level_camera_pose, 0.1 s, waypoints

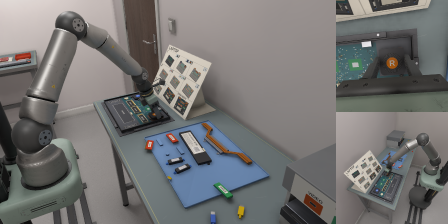R -90 619 1096, 25 96 12, 42 0 -91, 57. Base. Camera 648, -2 49 87, 100 5 0
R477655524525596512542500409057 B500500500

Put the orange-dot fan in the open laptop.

R477652524525596511542499409049
